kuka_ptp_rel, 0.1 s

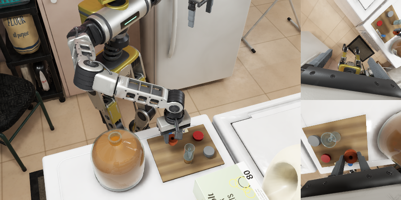R joints 111 38 -123 77 -69 75 -118, 531 -258 101, 0 0 -100, -51 -86 0, 38. L joints 150 17 -119 79 -35 98 -130, 395 83 393, 0 0 -100, 0 -100 0, 110. Torso joints 463. Camera 903 -835 1085, -42 51 -75, 78 63 -1

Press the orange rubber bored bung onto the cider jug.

R: PTP_REL {A1 2.62, A2 1.65, A3 -0.01, A4 1.12, A5 0.48, A6 1.97, A7 -0.16}
R: GRIP(31.8)
L: PTP_REL {A1 0.00, A2 0.00, A3 0.00, A4 0.07, A5 0.00, A6 -0.05, A7 0.04}
